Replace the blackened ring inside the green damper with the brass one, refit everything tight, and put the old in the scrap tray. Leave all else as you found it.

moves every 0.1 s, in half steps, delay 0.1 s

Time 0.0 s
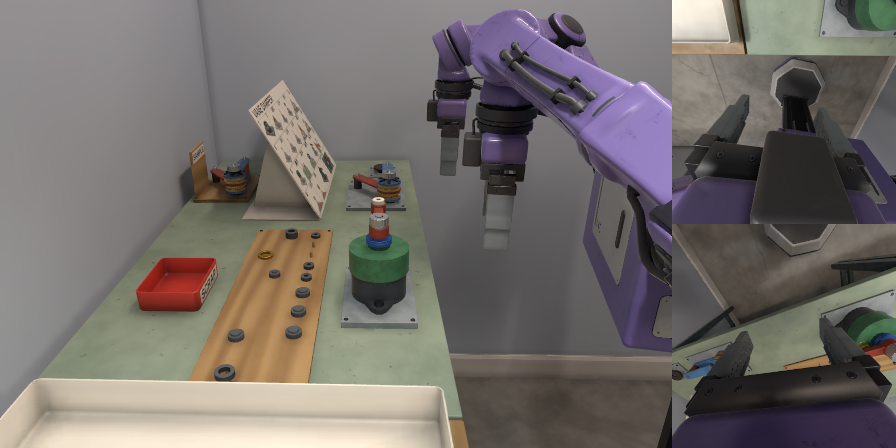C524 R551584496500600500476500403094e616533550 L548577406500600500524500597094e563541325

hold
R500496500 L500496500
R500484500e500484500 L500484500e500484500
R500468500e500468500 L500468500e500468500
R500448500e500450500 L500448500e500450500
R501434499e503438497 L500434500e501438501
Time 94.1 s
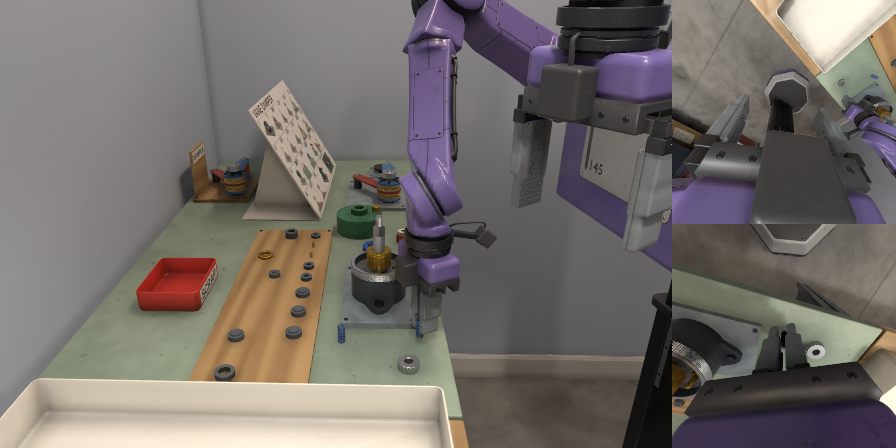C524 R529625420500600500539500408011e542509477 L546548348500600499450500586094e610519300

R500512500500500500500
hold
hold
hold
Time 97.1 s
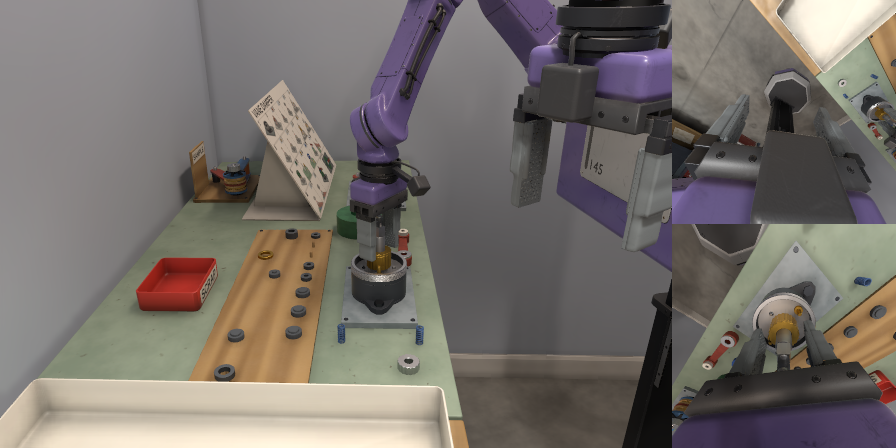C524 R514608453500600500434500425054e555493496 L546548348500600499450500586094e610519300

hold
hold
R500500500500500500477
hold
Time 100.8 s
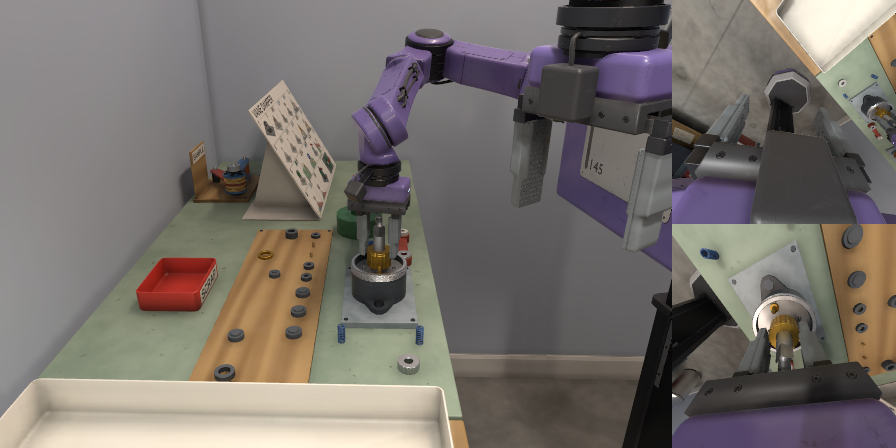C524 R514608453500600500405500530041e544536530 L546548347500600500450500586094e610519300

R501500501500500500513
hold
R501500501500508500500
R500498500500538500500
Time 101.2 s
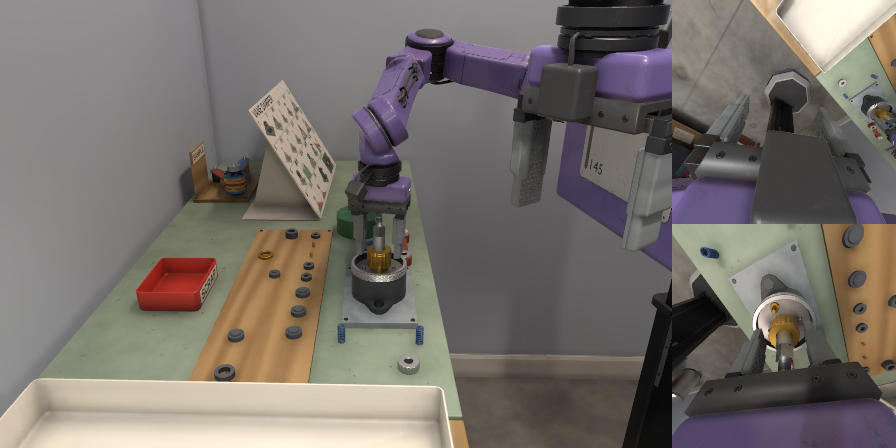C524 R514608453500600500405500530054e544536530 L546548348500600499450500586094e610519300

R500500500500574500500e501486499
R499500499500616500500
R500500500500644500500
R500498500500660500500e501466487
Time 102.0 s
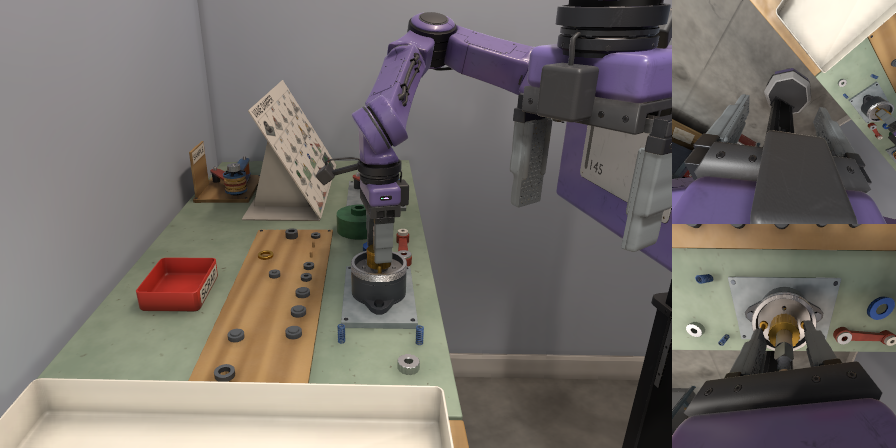C524 R514608453500600500509500600054e545527527 L546548348500600499450500586094e610519300

R500500500500672500500e505456480
R500498500500672500500
R500498500501672499500e506454476
R499500501501670499500
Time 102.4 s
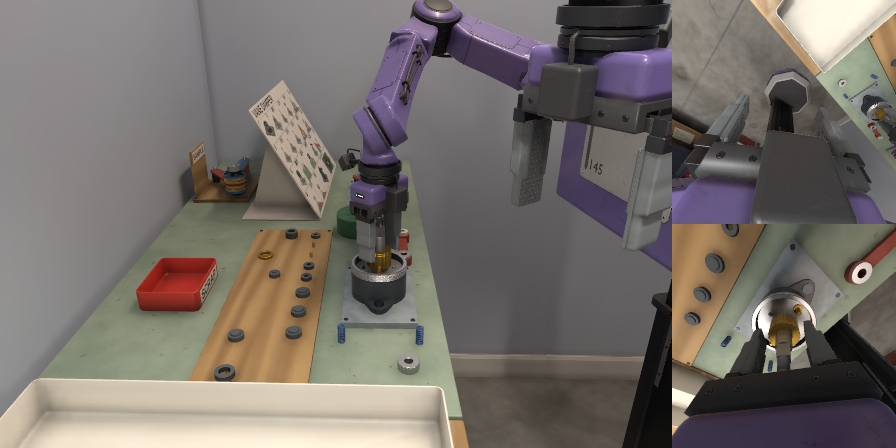C524 R514608453500600500584500555054e546520524 L546548348500600499450500586094e610519300

R499500501500670500500
R499500501500670500500e512446464
R500498500500672500500
R500498500500672500500e514444459
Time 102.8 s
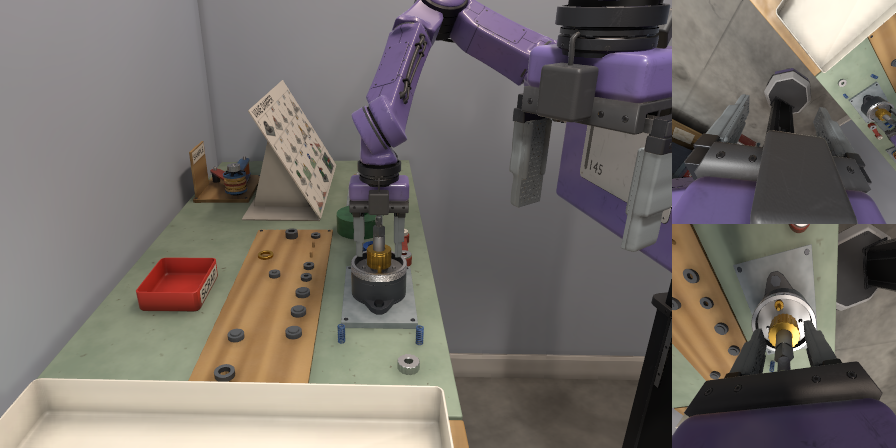C524 R514608453500600500598500480054e547514520 L546548348500600499450500586094e610519300

R500498500500672500500
R500500500500670500500e518444446
R500500500500670500500
R500500500500670500500e525444433
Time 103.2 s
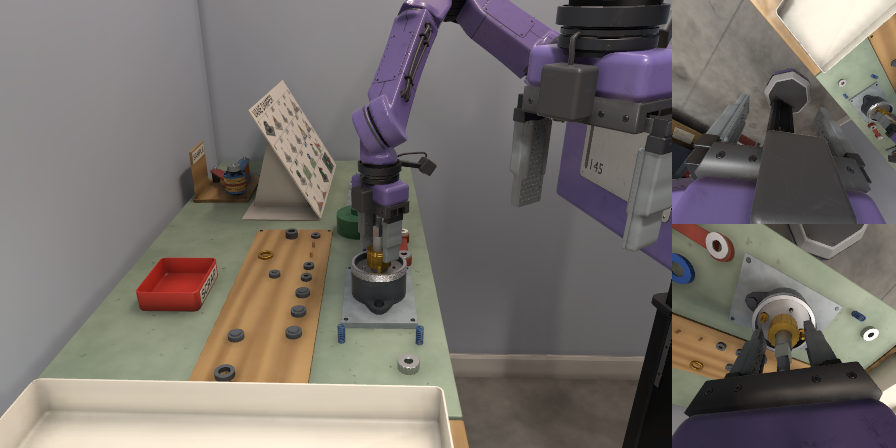C524 R514608453500600500545500411054e549505513 L546548348500600499450500586094e610519300

R499498501500668500500
R499498501500658500500e526454431
R499498501500638500500
R499500501500596500500
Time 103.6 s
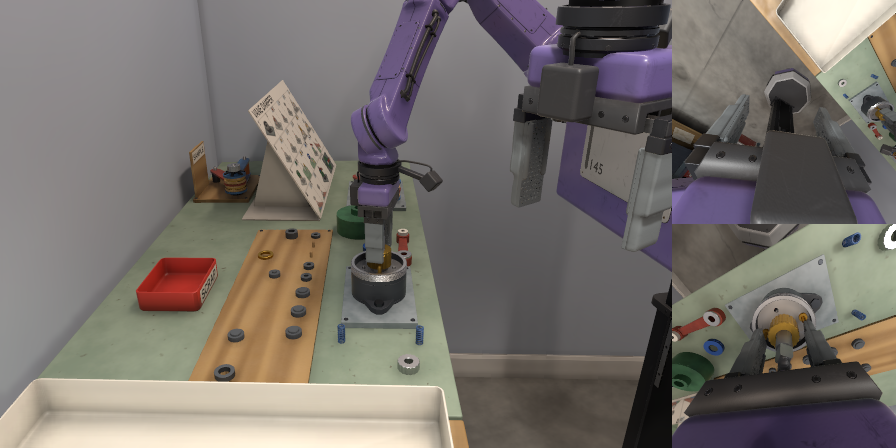C524 R514608453500600500453500412054e554495500 L546548347500600499450500586094e610519300

R500500500500554500478
hold
R501500501500498500500
R501500501500464500500
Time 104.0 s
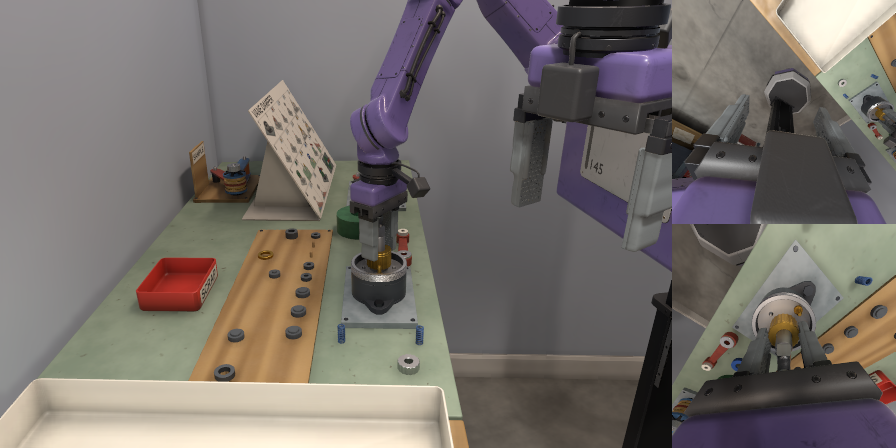C524 R514608453500600500434500425041e555493496 L546548348500600499450500586094e610519300

R501500501500424500500e486522541
R501500501500384500500
R501500501500356500500e472548573
R500500500500340500500
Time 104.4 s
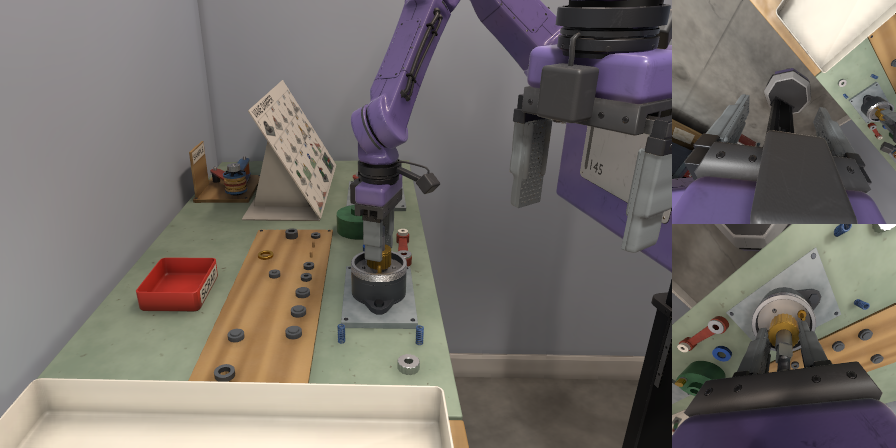C524 R514608453500600500466500406041e554496500 L546548347500600500450500586094e610519300

R500500500500332500500e471562577
R500500500500330500500
R500500500500330500500
R500500500500330500500e480562556
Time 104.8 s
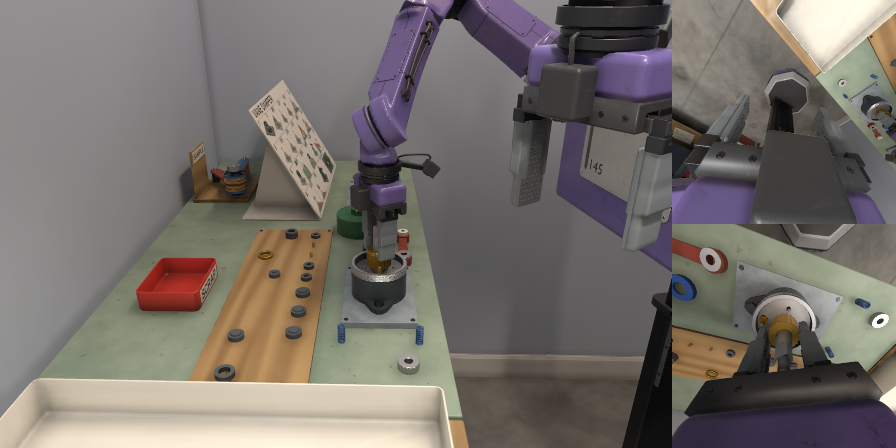C524 R514608453500600500550500414041e550504511 L546548348500600500450500586094e610519300

R500500500500328500500
R500500500500328500500e484564546
R500500500500328500500
R500500500500330500500e490558537
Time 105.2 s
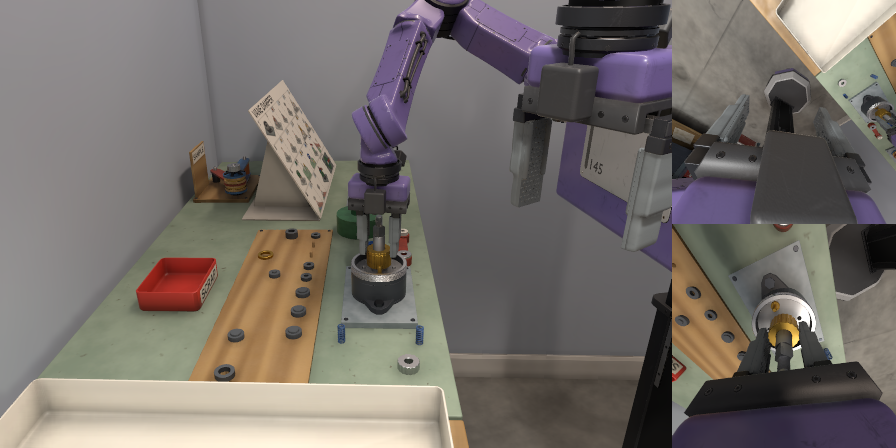C524 R514608453500600500600500497041e546515521 L546548348500600500450500586094e610519300

R500500500500330500500
R500500500500330500500
R500500500500328500500e492552526
R500500500500328500500
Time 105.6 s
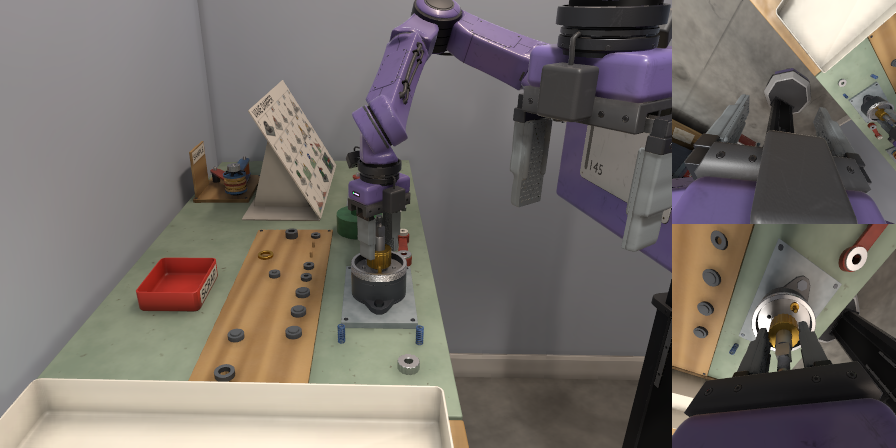C524 R514608453500600500565500576041e545523525 L546548348500600500450500586094e610519300

R500500500500328500500
R500500500500330500500e496544518
R500500500500330500500
R500500500500330500500
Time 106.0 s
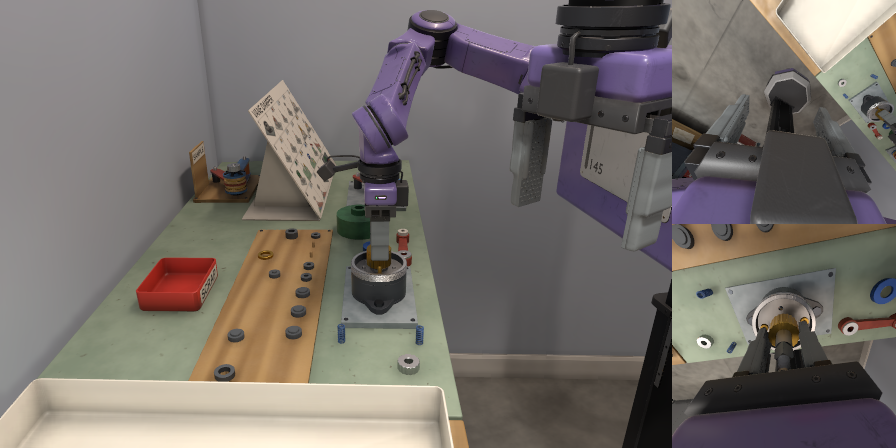C524 R514608453500600500482500598041e544530528 L546548348500600499450500586094e610519300

R500500500500330500500e497540511
R500500500500342500500
R500500500500362500500
R500500500500404500500
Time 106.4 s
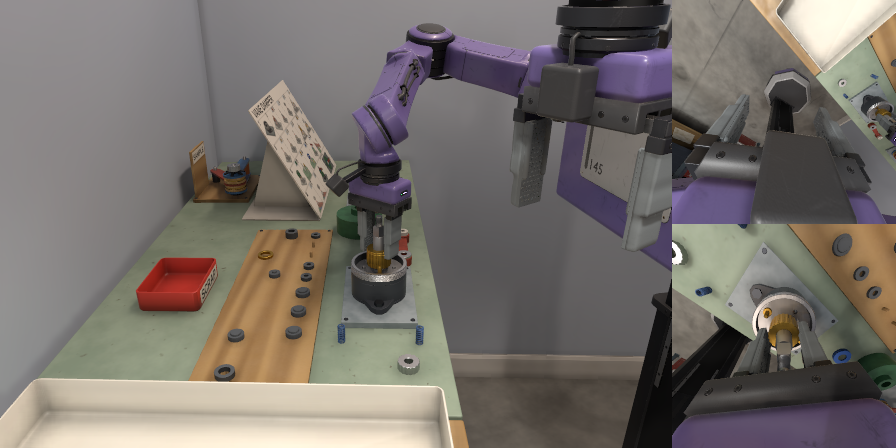C524 R514608453500600500414500551041e544535530 L546548348500600500450500586094e610519300

hold
R500500500500476500500
hold
hold
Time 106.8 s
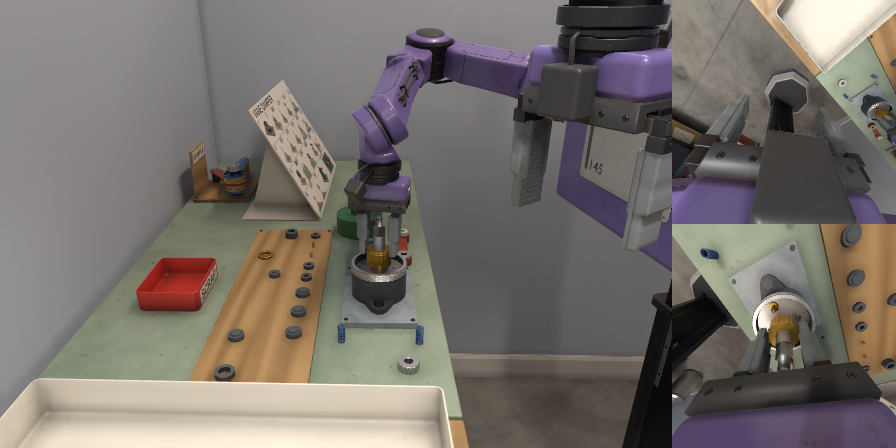C524 R514608453500600500404500530041e544536530 L546548348500600500450500586094e610519300

hold
R500500500500502500513
R500500500500508500500
R500500500500538500500e500498500
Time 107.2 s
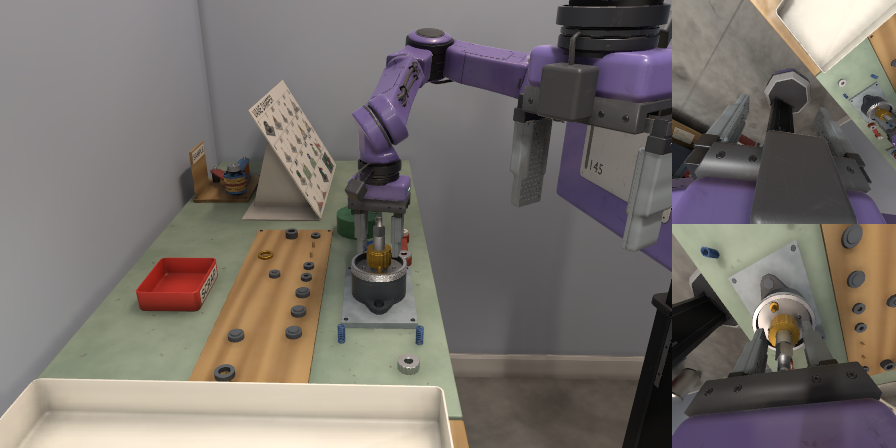C524 R514608453500600500404500530054e544536530 L546548348500600499450500586094e610519300

R500500500500574500500
R500500500500616500500
R500500500500644500500e503470494
R500498500500660500500
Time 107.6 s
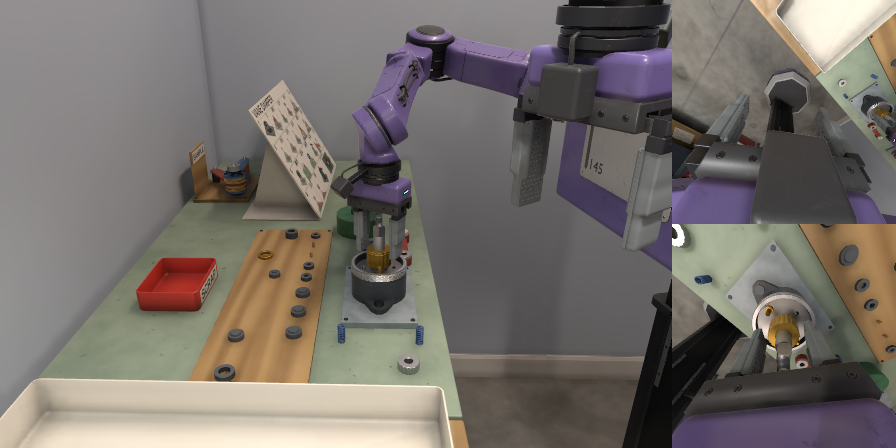C524 R514608453500600500429500571054e544533529 L546548348500600499450500586094e610519300

R500498500500668500500e503466489
R500498500500670500500
R500500500500670500500
R500500500500670500500e504460484
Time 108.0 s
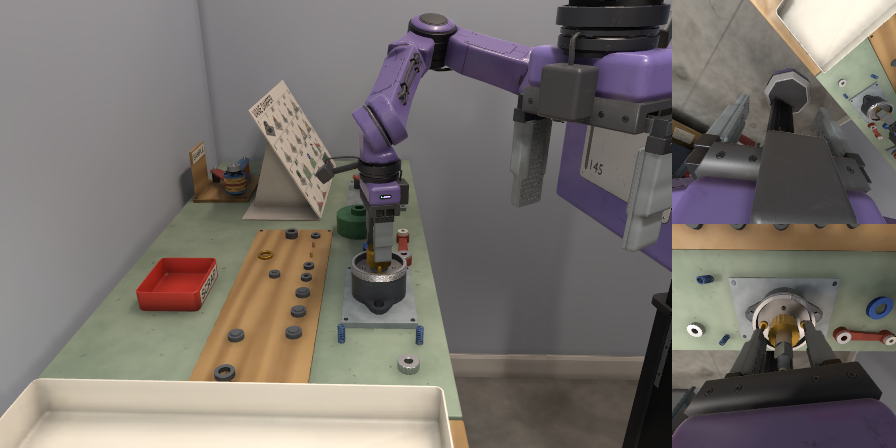C524 R514608453500600500509500600054e545527527 L546548348500600499450500586094e610519300

R500500500500670500500
R500500500500672500500
R500500500500672500500e508450477
R500500500500672500500
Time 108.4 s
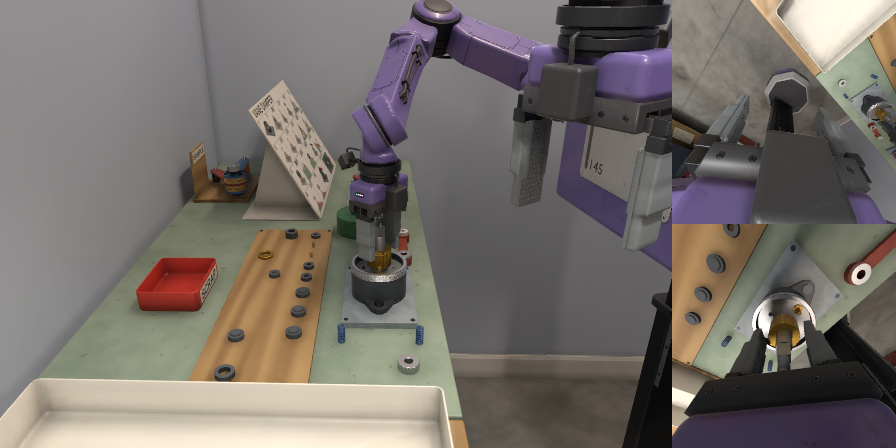C524 R514608453500600500577500564054e545523525 L546548348500600499450500586094e610519300

R500498500500672500500e509450470
R501500501500672500500
R500498500500670500500
R500500500499670499500e516444457
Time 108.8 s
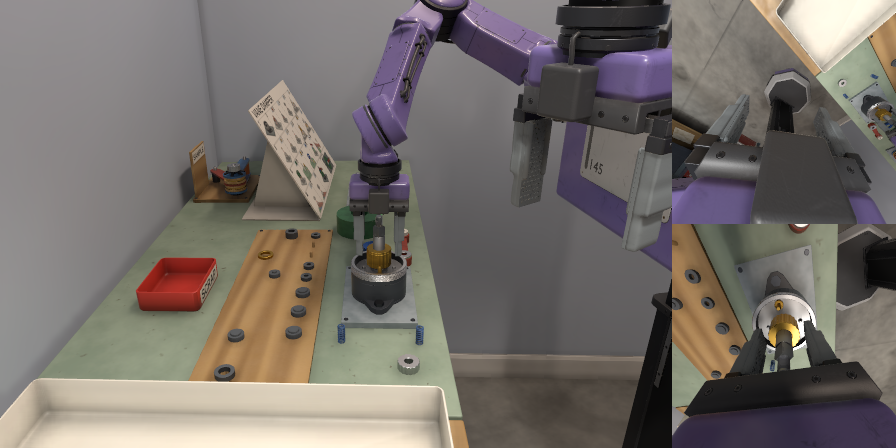C524 R514608453500600500595500469054e547512519 L546548348500600499450500586094e610519300

R500498500499670499500
R499500501500672500500e518444449
R499498501500672500500
R500500500500672500500
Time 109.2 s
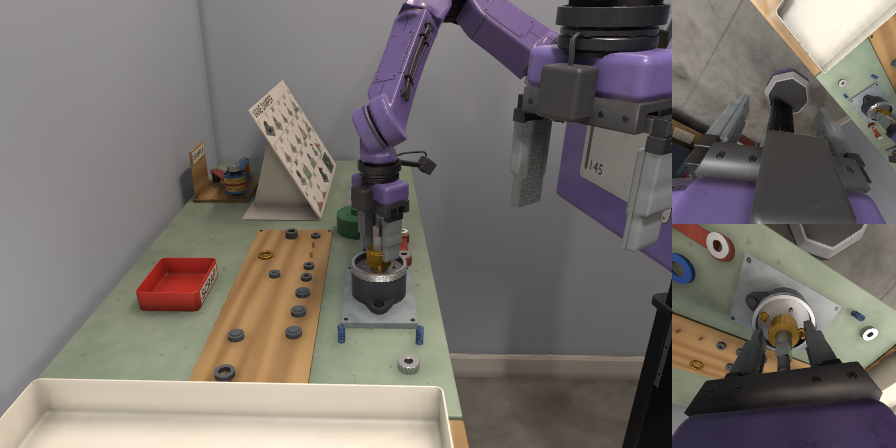C524 R514608453500600500535500406054e550503511 L546548348500600499450500586094e610519300

R500498500500668500500e526446431
R500500500500656500500
R499498501500636500500
R499500501500596500500
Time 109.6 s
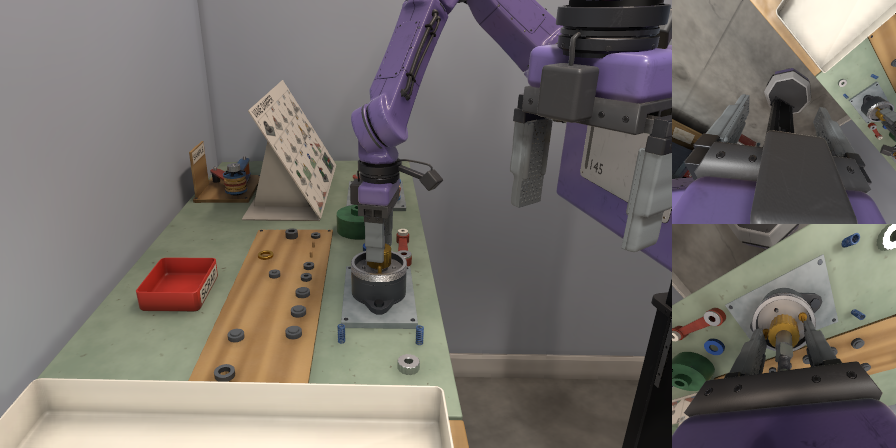C524 R514608453500600500453500412054e554495500 L546548347500600499450500586094e610519300

R499500501500554500478
hold
R500500500500500500500
R500500500500464500500e492512523
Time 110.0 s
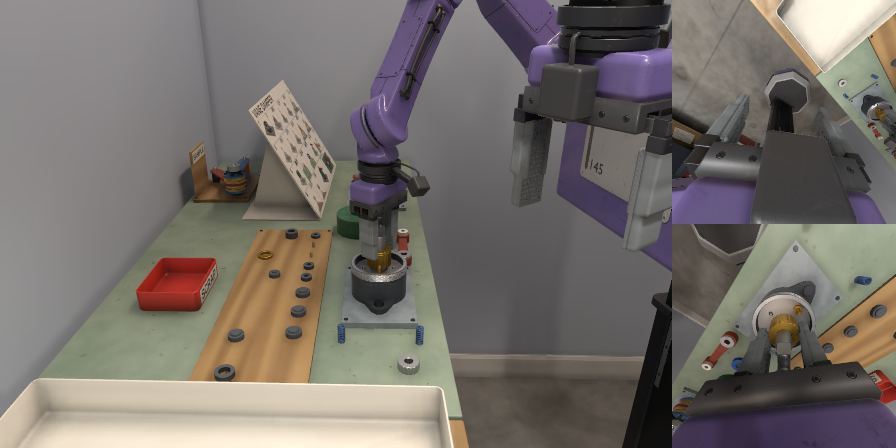C524 R514608453500600500434500425041e555494497 L546548348500600499450500586094e610519300

R500500500500426500500
R500500500500384500500e478536561
R500500500500356500500
R500500500500340500500e472556576
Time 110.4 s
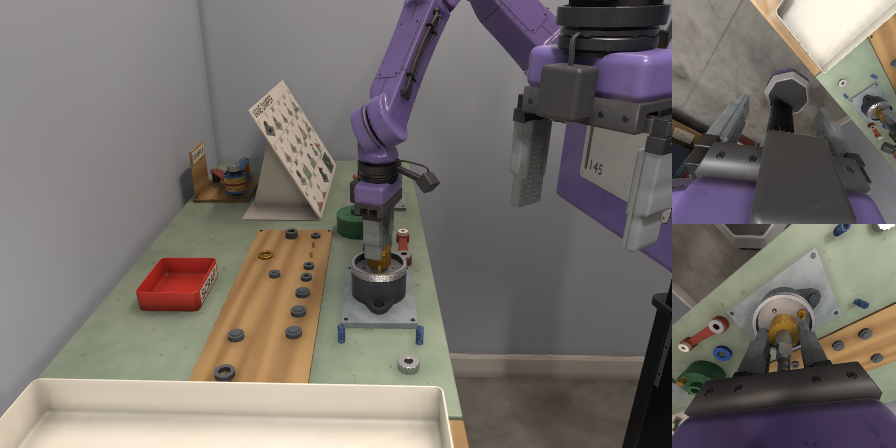C524 R514608453500600500476500403041e552498504 L546548348500600500450500586094e610519300

R501500501500332500500
R500500500500330500500
R500500500500330500500e478562561
R500500500500330500500
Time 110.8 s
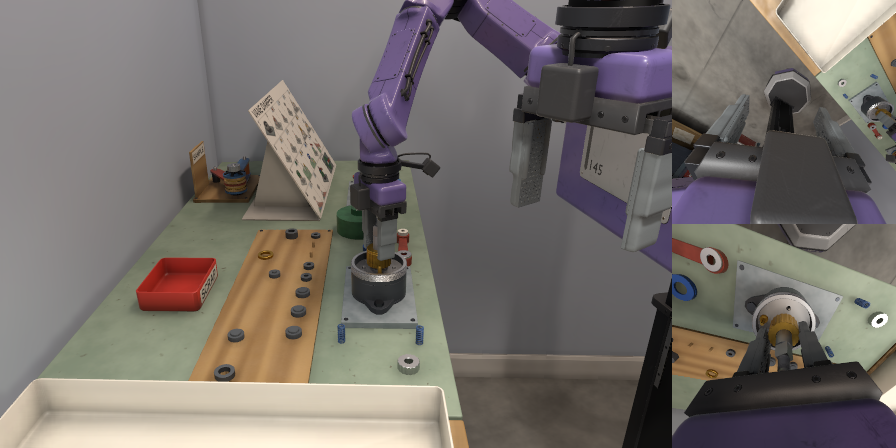C524 R514607453500600500550500414041e550504512 L546548347500600500450500586094e610520300

R501500501500330500500e482564551
R501500501500328500500
R501500501500328500500e487560540
R500500500500328500500
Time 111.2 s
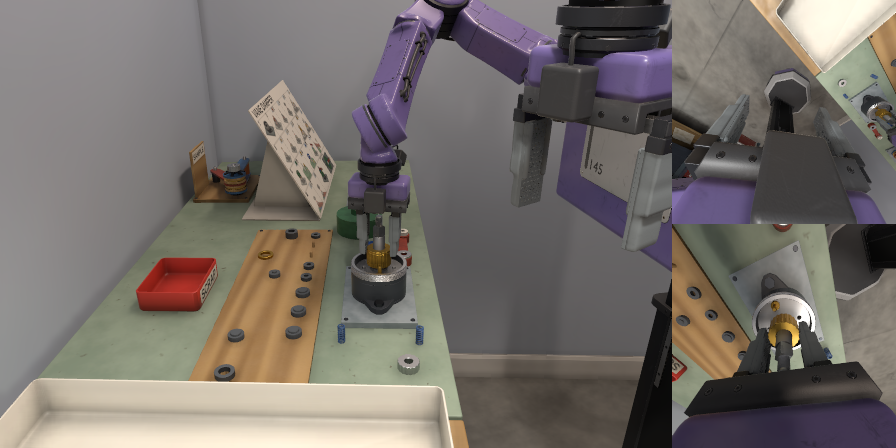C524 R514607453500600500600500497041e546515521 L546548347500600500450500586094e610519300

R500500500500330500500e489556529
R500500500500330500500
R499500501500330500500
R499500501500328500500e495548523
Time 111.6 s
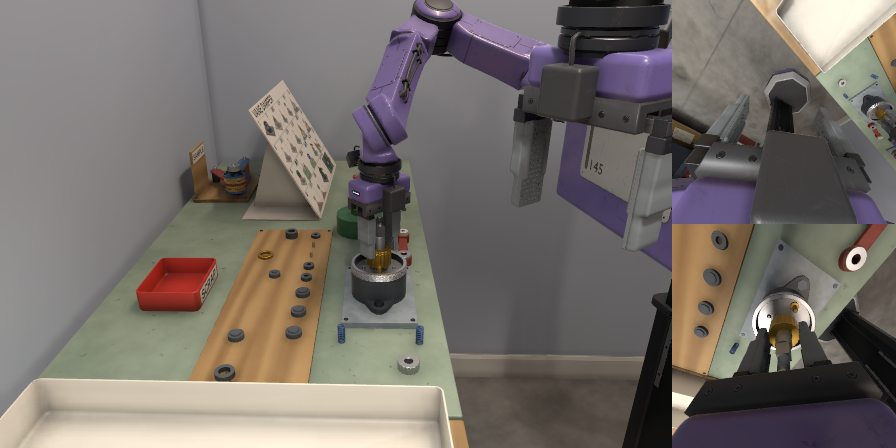C524 R514607453500600500573500568041e545521525 L546548348500600500450500586094e610519300

R499500501500328500500
R499500501500328500500
R500500500500330500500e496544516
R500500500500330500500
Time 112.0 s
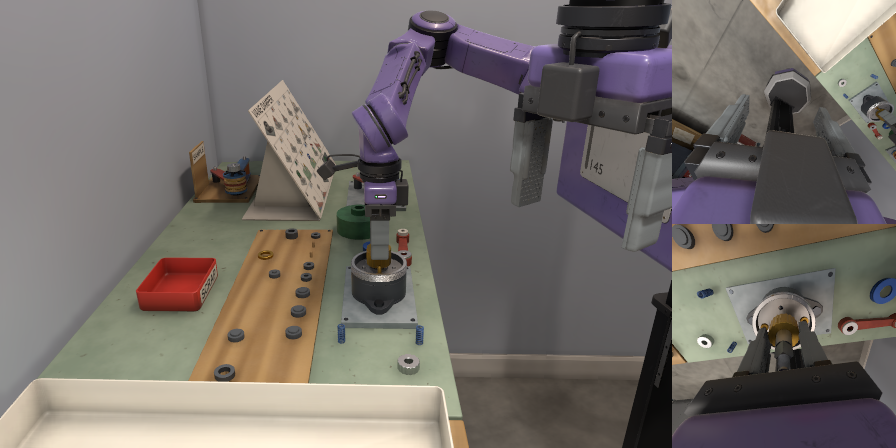C524 R514607453500600500492500600041e545528528 L546548347500600500450500586094e610519300

R500500500500332500500
R500500500500342500500e497538509
R500500500500362500500
R500500500500404500500
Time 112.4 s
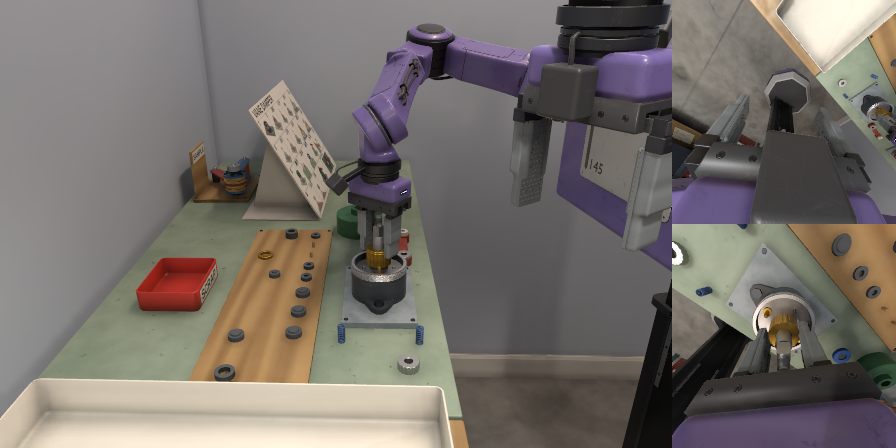C524 R514607453500600500414500552041e544535530 L546548348500600500450500586094e610519300

R500500500500444500500
hold
hold
hold
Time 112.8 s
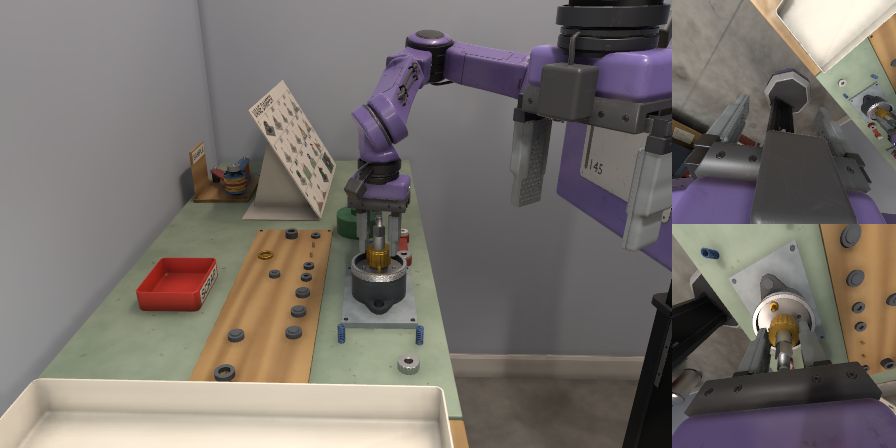C524 R514607453500600500404500529041e544537530 L546548348500600500450500586094e610519300

hold
R500500500500502500513
R500500500500508500500
R500500500500538500500
